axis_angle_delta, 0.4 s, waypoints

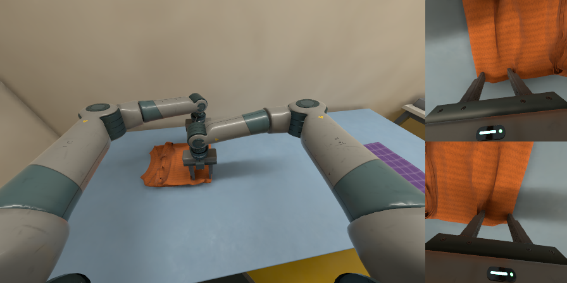R 486 50 847, 0 0 -100, 8 -100 0, 65. L 689 67 847, -1 0 -100, -8 100 0, 65. Base. Head 0 45. Camera 138 0 1425, 70 0 -71, 0 -100 0

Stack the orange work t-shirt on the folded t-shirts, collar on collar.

right position: 0.2 -2.0 2.5; rotation: 0.65 0.23 0.72 0.1; gripper: 6.5
left position: 0.2 -2.0 2.5; rotation: -0.02 -0.99 0.14 0.1; gripper: 6.5
base: 0.0 0.0 0.0
